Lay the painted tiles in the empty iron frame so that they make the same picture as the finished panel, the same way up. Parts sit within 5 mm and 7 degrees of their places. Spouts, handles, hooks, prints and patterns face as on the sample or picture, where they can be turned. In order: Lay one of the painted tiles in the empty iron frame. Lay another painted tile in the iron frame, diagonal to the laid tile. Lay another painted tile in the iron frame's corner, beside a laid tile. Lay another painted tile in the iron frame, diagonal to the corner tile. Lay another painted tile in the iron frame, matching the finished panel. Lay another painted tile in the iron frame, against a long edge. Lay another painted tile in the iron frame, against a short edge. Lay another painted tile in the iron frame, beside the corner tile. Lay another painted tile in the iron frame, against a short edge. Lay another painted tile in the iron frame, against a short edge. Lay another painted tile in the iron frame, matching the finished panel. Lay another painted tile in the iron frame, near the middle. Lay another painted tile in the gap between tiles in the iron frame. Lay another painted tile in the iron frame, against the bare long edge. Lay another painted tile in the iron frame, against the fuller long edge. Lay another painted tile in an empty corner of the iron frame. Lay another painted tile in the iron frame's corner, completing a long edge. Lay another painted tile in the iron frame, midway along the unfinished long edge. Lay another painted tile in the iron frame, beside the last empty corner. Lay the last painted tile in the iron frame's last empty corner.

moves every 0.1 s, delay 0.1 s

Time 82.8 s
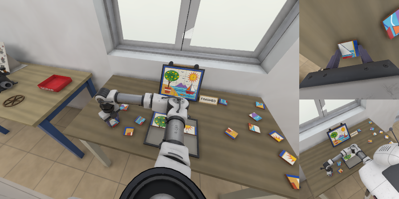C545 R440655356500600500563500578054e527595334

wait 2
R500491500
R501483499
R506476498500502500500
R514475496500504500500
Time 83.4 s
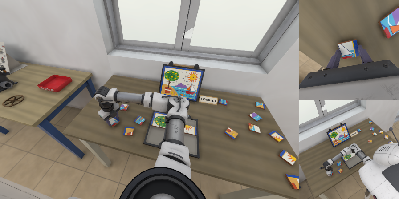C545 R440652356500600500563500578054e527593335

R529478493500508500500
R541486490500511500500
R550493488500514500500e544501479
R553498487499515499500e547505474
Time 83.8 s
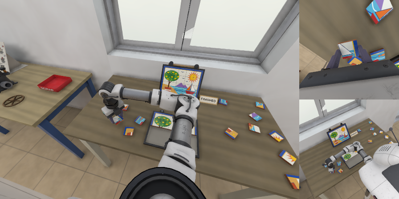C545 R451644353500600500571500570054e538589331

R553500487499515500500e546505470
R553500487499515500500e546504466
R554500486500515500500e544504462
R554500486500515499500
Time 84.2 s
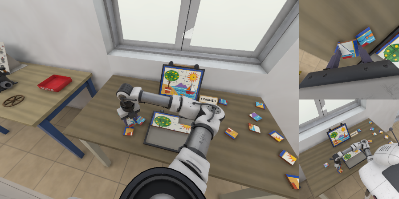C545 R472643348500600500584500554054e558591319

R554500486500515499500
R554500487499515499500
R554500487499515500500
R553500487500515500500
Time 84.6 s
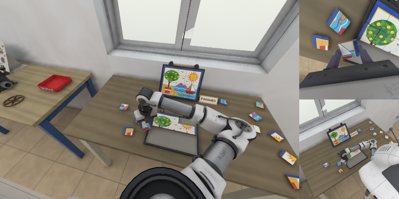C545 R498643342500600500595500531054e578591295

R553500486500515500500e526503446
R554500486500515499500
R554501487500515499500
R554503487500515500500
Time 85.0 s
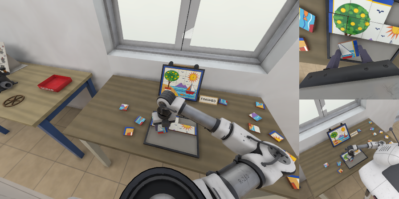C545 R517643337500600500599500513054e586592278

R554505487499515500500
R553507487499515500500
R551508487500514499500e503504455
R547509488500513499500
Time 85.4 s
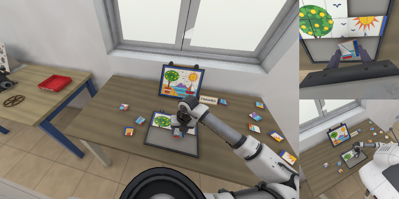C545 R539645331500600499600500491054e590592257

R537509490500511500500
R527508494500508500500
R515506497
R506504499
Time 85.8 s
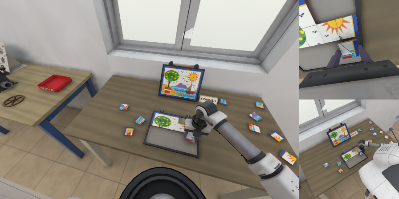C545 R556649327500600500597500474054e590593243

hold
hold
R500500500
hold
R500500500500501500500
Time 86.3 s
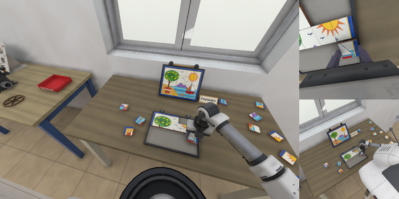C545 R557650327500600500597500474054e590594243

hold
hold
R500501500
R500502500
R500504501
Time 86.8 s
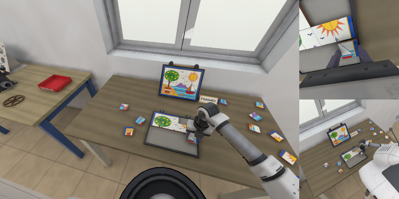C545 R557650327500600500596500474054e590594243

R500504501
R499504501
R499503501
R499504501
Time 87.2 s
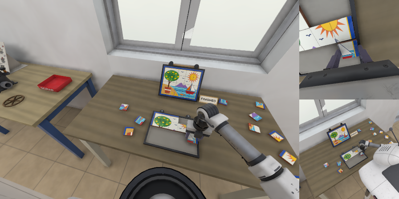C545 R557652327500600500596500474054e590594243

R500505501
R500504500
R501503499500500500512
hold
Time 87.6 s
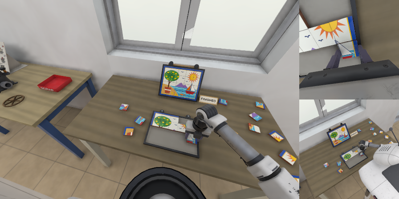C545 R557654327500600500596500474054e590595243

hold
hold
hold
hold
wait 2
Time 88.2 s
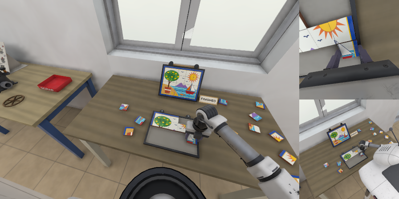C545 R557654327500600500596500474058e590595243

hold
hold
R500494500
R501487500
R506482497500502500500
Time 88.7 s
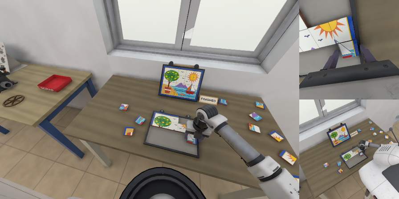C545 R557652327500600500596500474066e590595243

R514481493500506500500
R528484487500511500500e498496479
R540489481500516500500
R548495476500520500500
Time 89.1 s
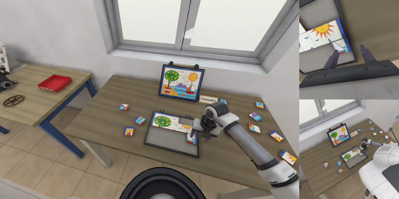C545 R568645322500600500592500460066e590592235

R552498475500521500500
R553500475500521500500
R553501475500521500500
R552500474500521500500
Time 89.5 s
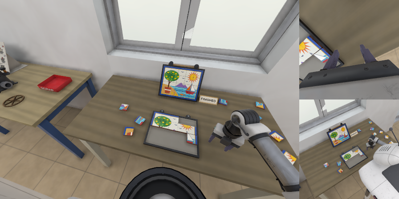C545 R587644313499600500578500437066e587591224

R552500474500521499500e493501481
R553500474500521499500
R553500475500521500500
R553500475500521500500
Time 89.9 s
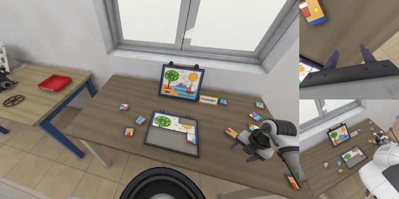C545 R609644302500600500555500417066e584591216

R552500475499521500500
R552501475499522499500
R552502475500521499500
R552504475500521499500
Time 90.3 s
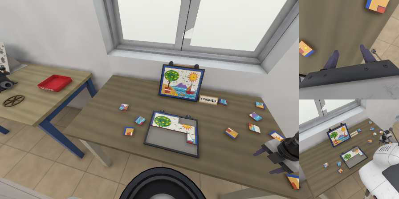C545 R630645292499600500527500404066e584589215

R552506475500521499500
R550508477500520499500
R547509478500519500500
R537509483500515500500
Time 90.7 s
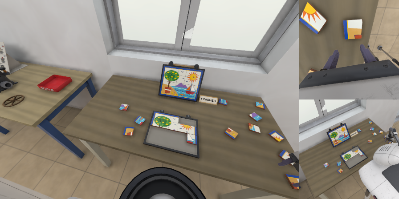C545 R651647281499600500498500400066e586588219

R526508488500510499500
R514506494500505499500
R506504498
hold
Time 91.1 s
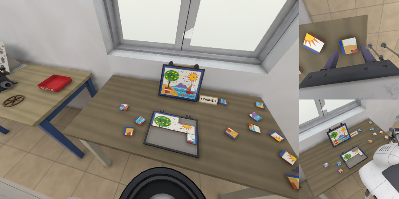C545 R661650277499600500484500401066e588589225

hold
hold
hold
R500500500500501500500
hold
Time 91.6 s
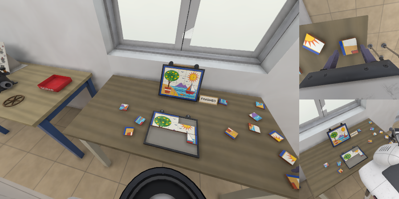C545 R661651277499600500485500401066e588589225

hold
R501504500
R501507500
R500510500
